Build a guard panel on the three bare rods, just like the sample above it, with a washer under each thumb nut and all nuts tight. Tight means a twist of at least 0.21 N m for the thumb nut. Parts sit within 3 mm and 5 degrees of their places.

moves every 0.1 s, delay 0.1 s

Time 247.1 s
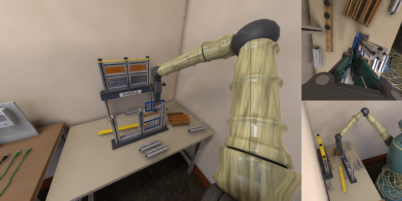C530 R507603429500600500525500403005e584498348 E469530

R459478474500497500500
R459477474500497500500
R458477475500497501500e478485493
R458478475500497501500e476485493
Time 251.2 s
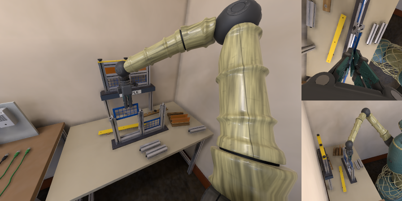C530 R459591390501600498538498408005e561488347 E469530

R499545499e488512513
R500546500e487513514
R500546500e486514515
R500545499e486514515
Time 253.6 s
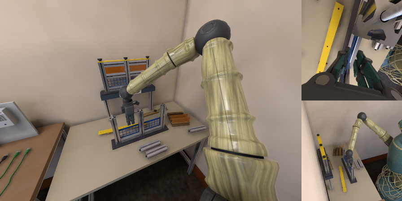C530 R459622391500600499539499408022e552497357 E469530

R485506541507500503513
R484518547508500503500
R485521547509500504510
R485521547510500504500e478514513
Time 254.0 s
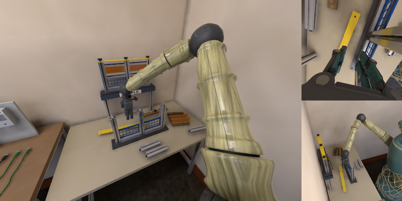C530 R454624408496600509538509408043e548499359 E469530

R488522549510500504507e478514512
R492523550510500504500e482516512
R497523550510500505505e487518511
R501522550510500505500
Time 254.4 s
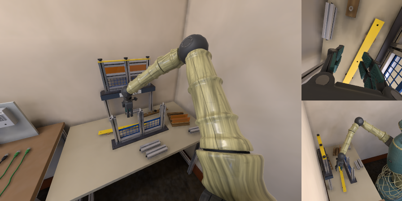C530 R450633427492598520538522410054e540507365 E469530

R506521549510500504500
R509521549510500504500
R511521549510500505504
R511520546509500505500e494518510
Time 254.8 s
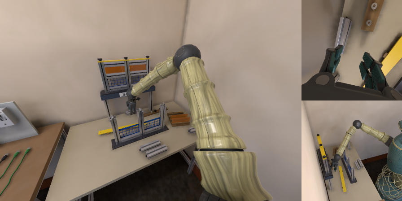C530 R452642449486593533536536414059e537516371 E469530

R511516538508501503500e493514508
R508511528506501502500e494511506
R505506516504500502500
R502503507
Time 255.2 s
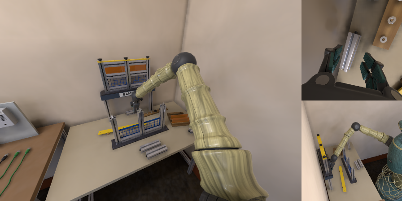C530 R457649465482589543533546418063e536523375 E469530

R500501501501500500504
hold
R500499499
R500499499500500500497
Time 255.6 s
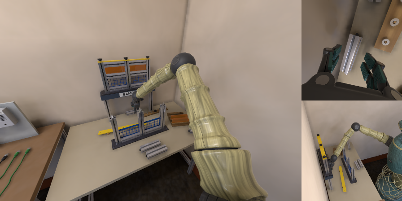C530 R458650467481588544533548419067e536524375 E469530

hold
hold
hold
R497507505501500500500
